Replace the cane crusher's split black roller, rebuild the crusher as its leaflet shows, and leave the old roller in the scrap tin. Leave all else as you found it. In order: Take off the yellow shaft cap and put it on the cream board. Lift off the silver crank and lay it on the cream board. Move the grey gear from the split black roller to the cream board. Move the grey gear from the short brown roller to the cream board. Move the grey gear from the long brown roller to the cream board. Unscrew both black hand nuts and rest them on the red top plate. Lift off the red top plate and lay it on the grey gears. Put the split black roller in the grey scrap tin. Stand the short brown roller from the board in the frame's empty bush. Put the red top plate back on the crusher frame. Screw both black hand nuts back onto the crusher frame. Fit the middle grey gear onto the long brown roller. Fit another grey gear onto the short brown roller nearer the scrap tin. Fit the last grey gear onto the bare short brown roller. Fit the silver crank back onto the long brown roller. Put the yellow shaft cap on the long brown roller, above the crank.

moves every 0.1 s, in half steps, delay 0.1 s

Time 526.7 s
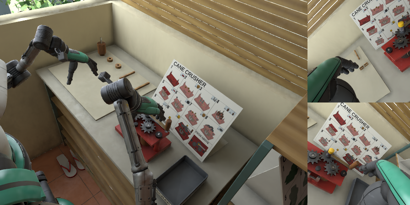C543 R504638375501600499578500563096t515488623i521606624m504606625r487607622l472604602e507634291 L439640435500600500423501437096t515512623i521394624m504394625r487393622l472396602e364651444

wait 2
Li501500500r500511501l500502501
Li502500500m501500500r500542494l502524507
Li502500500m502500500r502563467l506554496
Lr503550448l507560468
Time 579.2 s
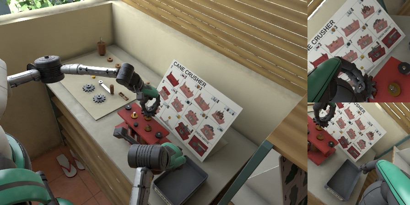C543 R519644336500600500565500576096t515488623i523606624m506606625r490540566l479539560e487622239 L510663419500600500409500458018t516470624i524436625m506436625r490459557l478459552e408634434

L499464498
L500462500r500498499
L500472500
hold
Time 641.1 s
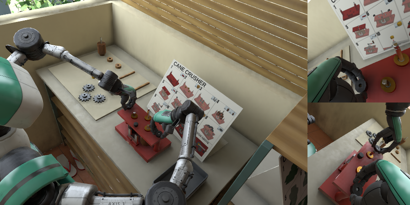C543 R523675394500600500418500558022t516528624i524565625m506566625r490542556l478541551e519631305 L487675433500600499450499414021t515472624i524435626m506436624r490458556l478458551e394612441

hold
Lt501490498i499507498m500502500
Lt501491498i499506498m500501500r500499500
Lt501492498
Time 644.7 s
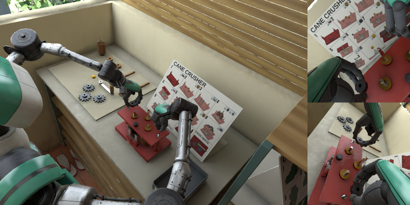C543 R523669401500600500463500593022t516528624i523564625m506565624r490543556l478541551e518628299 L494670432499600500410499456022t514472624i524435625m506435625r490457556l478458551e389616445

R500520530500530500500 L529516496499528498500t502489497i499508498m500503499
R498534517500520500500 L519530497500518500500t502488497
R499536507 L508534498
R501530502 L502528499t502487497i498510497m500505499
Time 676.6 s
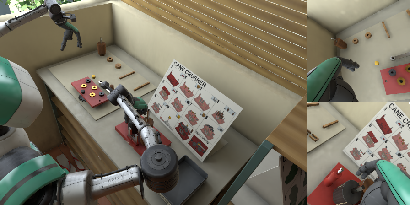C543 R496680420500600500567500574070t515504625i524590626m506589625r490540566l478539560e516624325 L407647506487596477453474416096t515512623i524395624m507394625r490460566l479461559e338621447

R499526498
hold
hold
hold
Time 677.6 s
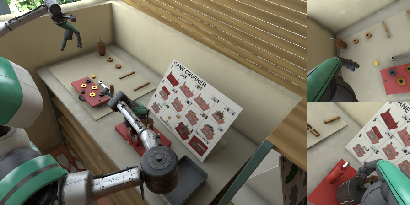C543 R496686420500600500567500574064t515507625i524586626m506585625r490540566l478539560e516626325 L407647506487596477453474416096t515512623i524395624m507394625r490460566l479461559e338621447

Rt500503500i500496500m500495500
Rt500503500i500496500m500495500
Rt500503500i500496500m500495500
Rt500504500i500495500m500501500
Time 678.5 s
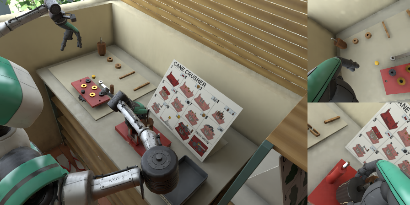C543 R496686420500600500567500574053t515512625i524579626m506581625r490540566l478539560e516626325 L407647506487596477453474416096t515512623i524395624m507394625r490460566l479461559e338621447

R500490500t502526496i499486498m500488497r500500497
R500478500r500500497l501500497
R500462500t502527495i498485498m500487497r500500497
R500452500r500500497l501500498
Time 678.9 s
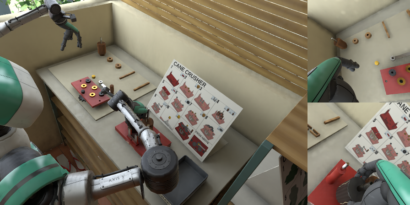C543 R496684420500600500567500574048t515514624i524578626m506579625r490540563l479539557e516626325 L407647506487596477453474416096t515512623i524395624m507394625r490460566l479461559e338621447

R500444500i498485497r500500497l500500498
R500442500
R500440500t502527494r500501497l500500498e494470497
R500442500
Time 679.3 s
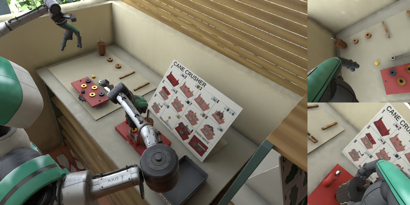C543 R496674420500600500567500574048t515514625i524577626m506578625r490540560l479539554e515623324 L407647506487596477453474416096t515512623i524395624m507394625r490460566l479461559e338621447

R500440500
R499444498r500501498l500501499
R500444500
R500444500
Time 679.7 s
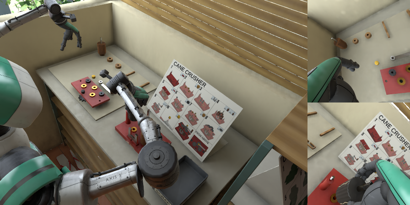C543 R496663420499600500567500574048t515514625i524577626m506578625r490541557l479540553e514618324 L407647506487596477453474416096t515512623i524395624m507394625r490460566l479461559e338620447

R500448500t503527494r499501499l500501499
R499456498
R500474500
hold
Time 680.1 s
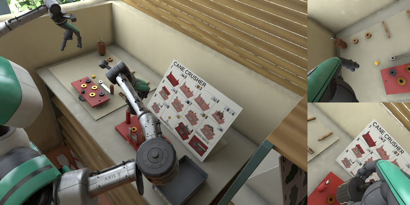C543 R496652420500600500567500574048t516514624i524577626m506578625r490542556l478541551e513614324 L407647506487596477453474416096t515512623i524395624m507394625r490460566l479461559e338620447

R500498500
hold
hold
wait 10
R508498485500508500500
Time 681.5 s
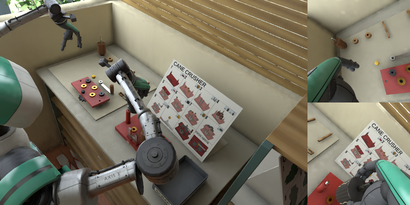C543 R496652420500600500567500574048t516514624i524577626m506578625r490542556l478541551e513614324 L407647506487596477453474416096t515512623i524395624m507394625r490460566l479461559e338621447

R516498466500516500500e503494476
R528500446500526500500e504492461
R537500433499532498500
R542502425499538498500
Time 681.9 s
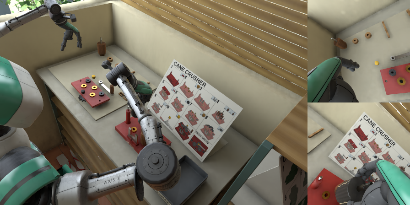C543 R501653411500600500578500562048t516514624i524578626m506578625r490542556l478541551e514614317 L407647506487596477453474416096t515512623i524395624m507394625r490460566l479461559e338621447

R543502423500540500500
R543504423498540501500
R544506422497540499500t501527494r500501500l500501500
R544512422497540499500e501508447
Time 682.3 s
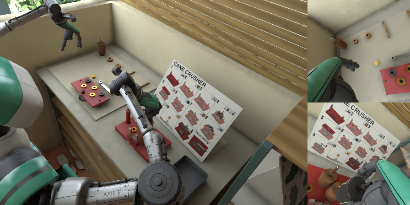C543 R508654397499600500591500542048t516514624i524577626m506578625r490542556l478541551e516616309 L407647506487596477453474416096t515512623i524395624m507394625r490460566l479461559e338621447

R544516422499540498500
R543520423500540500500
R543524423498540501500
R544526422498540501500
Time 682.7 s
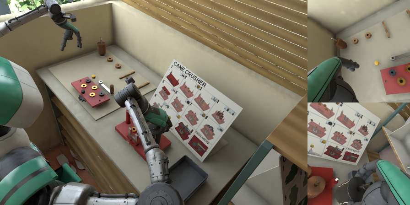C543 R518658379499600501599501512048t515514624i524577625m506578625r490543556l478542551e516620295 L407647506487596477453474416096t515512623i524395624m507394625r490460566l479461559e338621447

R544524422497538499500
R543524420499538498500
R542524421499540498500
R543526423497540499500
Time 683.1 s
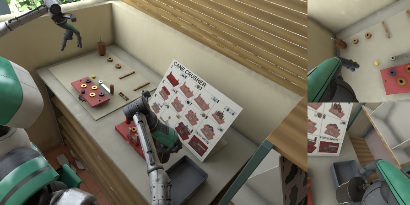C543 R526663366500600501599500488048t515514624i524577625m506578625r490543556l478542551e515625287 L407647506487596477453474416096t515512623i524395624m507394625r490460566l479461559e338621447

R544526425497540499500
R542524425500538500500
R538522427500536500500
R530518441500530500500
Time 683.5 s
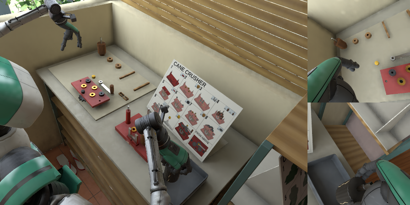C543 R534669350500600501592501462048t515514624i524577625m506578625r490543556l478542551e512631277 L407647506487596477453474416096t515512623i524395624m507394625r490460566l479461559e338621447

R523512458497522499500
R512504480
R505500493
R500498500500500500500
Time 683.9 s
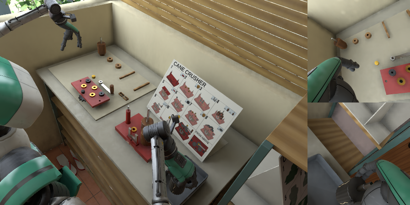C543 R538672343499600499587500450048t515514624i524577625m506578625r490543556l478542551e510634272 L407647506487596477453474416096t515512623i524395624m507394625r490460566l479461559e338621447

hold
hold
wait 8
R499500498
R500514500
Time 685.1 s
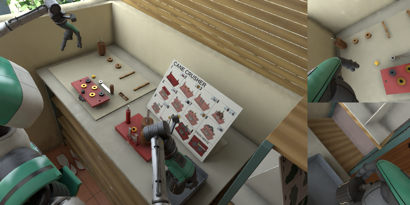C543 R538672343499600500587500450048t515514624i524577625m506578625r490543556l478542551e510633272 L407647506487596477453474416096t515512623i524395624m507394625r490460566l479461559e338621447

R503534501
R504548503
R501554502
R500550500
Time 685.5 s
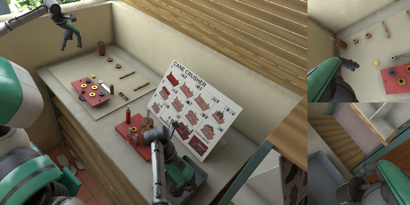C543 R539679343499600499587500450048t515514624i524577625m506578625r490543556l478542551e510635272 L407647506487596477453474416096t515512623i524395624m507394625r490460566l479461559e338621447

R499544498e501502497
R499536498e500498500
R498526501
R498514501
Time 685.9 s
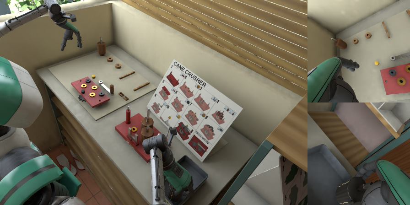C543 R539689343499600499587500450048t515514624i524577625m506578625r490543556l478542551e510635272 L407647506487596477453474416096t515512623i524395624m507394625r490460566l479461559e338621447

Rt503527494i498485497
hold
hold
hold
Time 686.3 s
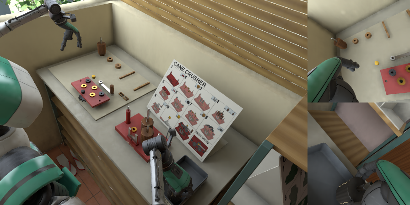C543 R539689343499600500587500450048t516514624i524577625m506578625r490543556l478542551e510635272 L407647506487596477453474416096t515512623i524395624m507394625r490460566l479461559e338621447

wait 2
R506500511t502524495i498486498m500488497
R511500521t502521496i498488498m500490497
R515502528t502519497i498489498m500491498
R517506527t502517498m500492499
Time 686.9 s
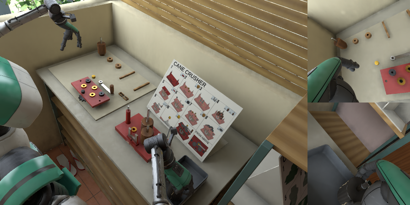C543 R540689346499600499587500450049t516514624i523577626m506578625r490543556l478542551e511635274 L407647506487596477453474416096t515512623i524395624m507394625r490460566l479461559e338621447

R515508528t501516498i499490499m500493499
R514510526502500499500t501515498i499491499m500494499
R514512526i499492499
R514512526t501514498
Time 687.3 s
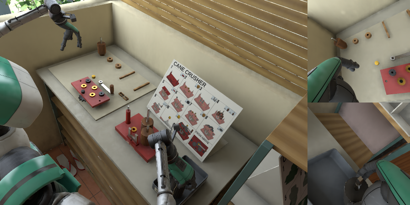C543 R544691352500600500586500450049t516513624i523577626m506578625r490543556l478542551e514634281 L407647506487596477453474416096t515512623i524395624m507394625r490460566l479461559e338621447

R514514526
R514514526
R513516525e508490528
R512518523t500514499i500493499m500494499e507490526
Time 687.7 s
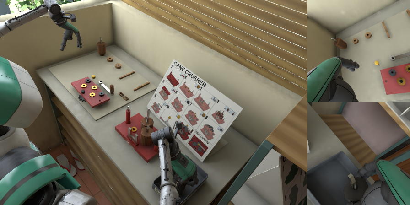C543 R546694357500600500587500450050t516513624i523577626m506578625r490543556l478542551e516633286 L407647506487596477453474416096t515512623i524395624m507394625r490460566l479461559e338621447

R511520521e506496524
R510522519
R508524516
R507524512
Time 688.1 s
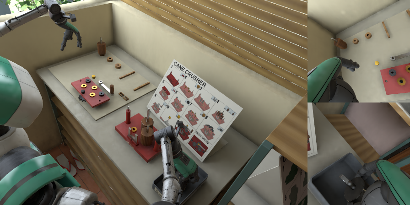C543 R549699362500600500586500450050t516512625i523577626m506578625r490543556l478542551e517633292 L407647506487596477453474416096t515512623i524395624m507394625r490460566l479461559e338620447

R505514509
R502504504
hold
hold
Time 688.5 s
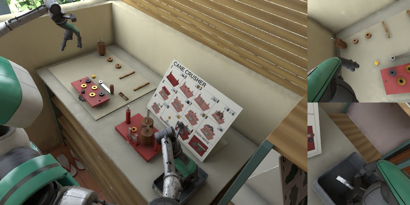C543 R550701363500600500586500450050t515512625i523577626m506578625r490543556l478542551e518633294 L407647506487596477453474416096t515512623i524395624m507394625r490460566l479461559e338620447

hold
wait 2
R500496500
hold
hold
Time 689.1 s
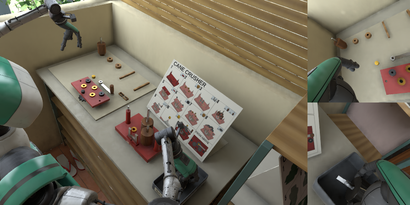C543 R550701363500600500586500450050t515512625i523577626m506578625r490543556l478542551e518633294 L407647506487596477453474416096t515512623i524395624m507394625r490460566l479461559e338620447

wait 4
Rt500508499i500496499m500497499
Rt500501500i500499500m500499500
Rt500499500i500501500m500501500
Rt500499500i500502500m500502500
Rt500499500i500502500m500502500
Rt500498500i500502500m500503500
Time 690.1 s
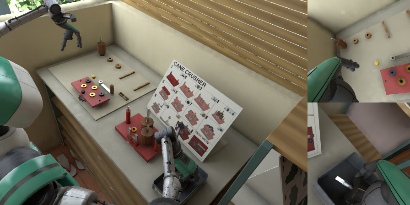C543 R550701363500600500586500450054t515510625i524579626m506580625r490543556l478542551e518633294 L407647506487596477453474416096t515512623i524395624m507394625r490460566l479461559e338620447

Rt500494500i500508500m500507500r500499502l501499502
Rt500495500i500508500m500507500r500497504l500499503
Rr500498506l501498505
Rr500499503l500499503
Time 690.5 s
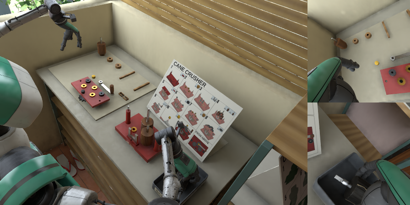C543 R550700363500600500586500450067t515505625i524587626m506587625r490541559l478541554e518633294 L407647506487596477453474416096t515512623i524395624m507394625r490460566l479461559e338620447

R499494498r500500502l500500503
R499476498r500500502l500500502
R500456500
R500438500t500501500r500500502l501500501
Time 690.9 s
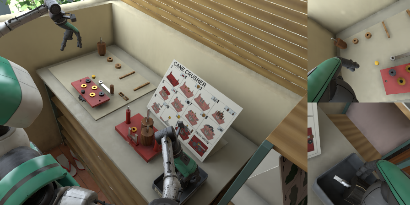C543 R550699363500600500586500450068t515505625i524588626m506588625r490540562l478540557e517633293 L407647506487596477453474416096t515512623i524395624m507394625r490460566l479461559e338620447

R500426500r500500502l501500501
R500410500r500500502
R500408500r500500502l500499501e497474499
R502424499e497476504
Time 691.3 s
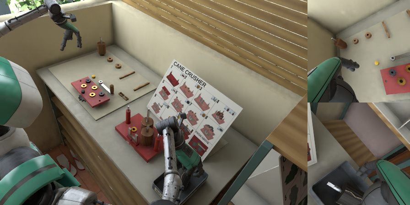C543 R550684363500600500586500450068t515505625i524588626m506588625r490540565l479540558e517630292 L407647506487596477453474416096t515512623i524395624m507394625r490460566l479461559e338620447

R500450500e500482504
R500476500
hold
hold
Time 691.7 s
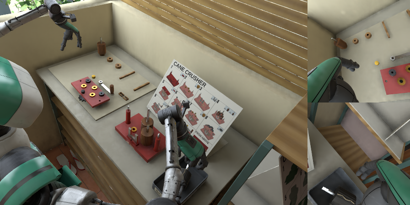C543 R550673363500600500587500450068t515505625i524588626m506588625r490540566l478539559e516626292 L407647506487596477453474416096t515512623i524395624m507394625r490460566l479461559e338621447

hold
hold
hold
hold
hold
R500500500
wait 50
R500482500
R500460500
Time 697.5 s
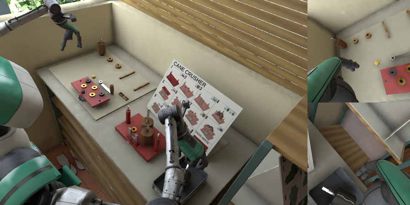C543 R550672363500600500587500450068t515505625i524588626m506588625r490540566l478539559e516626292 L407647506487596477453474416096t515512623i524395624m507394625r490460566l479461559e338621447

R500432500
R500416500
R500408500
R500412500e493462513
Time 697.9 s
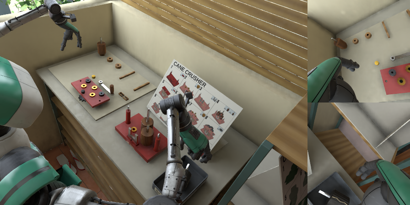C543 R550659363500600500587500450068t515505625i524588626m506588625r490540566l478539559e516623292 L407647506487596477453474416096t515512623i524395624m507394625r490460566l479461559e338621447

R500428500e491460509
R500448500e491464509
R499474498e494480501
R499490498e497492499
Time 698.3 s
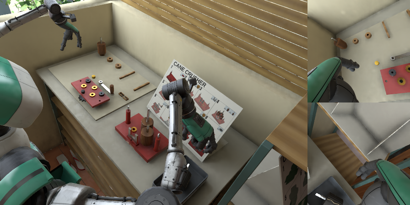C543 R550646363499600500587501450068t515505625i524588626m506588625r490540566l478539559e514615294 L407647506487596477453474416096t515512623i524395624m507394625r490460566l479461559e338621447

hold
hold
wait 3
B500502498
B500508488
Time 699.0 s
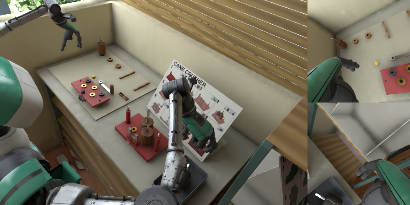C543 R550646363500600500587500450068t515505625i524588626m506588625r490540566l478539559e514615294 L407647506487596477453474416096t515512623i524395624m507394625r490460566l479461559e338621447

B501517474
B501526459
B501534446
R497498504 B502541435
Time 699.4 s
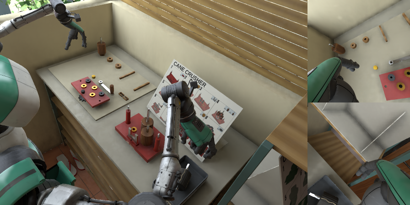C543 R547646354499600500582501443068t515505625i524588626m506588625r490540566l478539559e503615288 L416647509485596478446474420096t515512623i524395624m507394625r490460566l479461559e343621459

B503546427
B504549423
B503550421
B503549423
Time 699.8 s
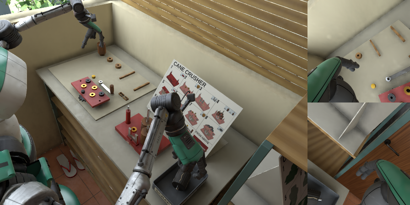C543 R535646336500600500569501427068t515505625i524588626m506588625r490540566l478539559e478615280 L439647514481596482431474432096t515512623i524395624m507394625r490460566l479461559e358621481

B503545428
B503540437
B501533449
B500525462
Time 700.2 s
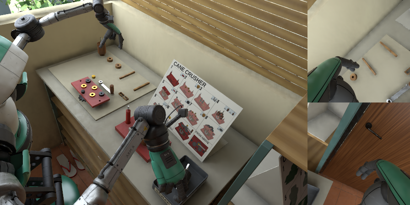C543 R523646323500600500555500417068t515505625i524588626m506588625r490540566l478539559e460615277 L459647515478596485420474445096t515512623i524395624m507394625r490460566l479461559e371621493

B500515477
hold
hold
hold
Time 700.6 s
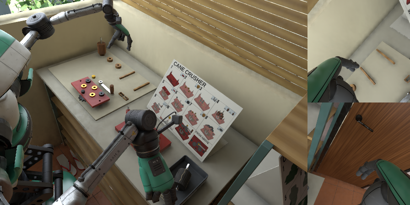C543 R517646319500600500549500413068t515505625i524588626m506588625r490540566l478539559e451615277 L468647515477596487417474452096t515512623i524395624m507394625r490460566l479461559e378621499

hold
hold
L498500501
hold
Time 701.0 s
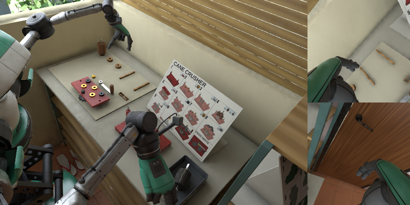C543 R517646318500600500549500413068t515505625i524588626m506588625r490540566l478539559e451615277 L468647515477596487417474451096t515512623i524395624m507394625r490460566l479461559e378621499

hold
hold
hold
hold
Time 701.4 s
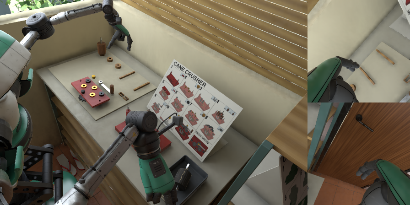C543 R517646318500600500549500413068t515505625i524588626m506588625r490540566l478539559e451615277 L468647514477596487417474451096t515512623i524395624m507394625r490460566l479461559e378621499

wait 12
L490504519502496499500t500492501i500505501m500504500
L481508540504490498500t500490501i500511501m500510500
L467516565504482495500t500491501m500513500
L459520581506478494500t500493500m500506500
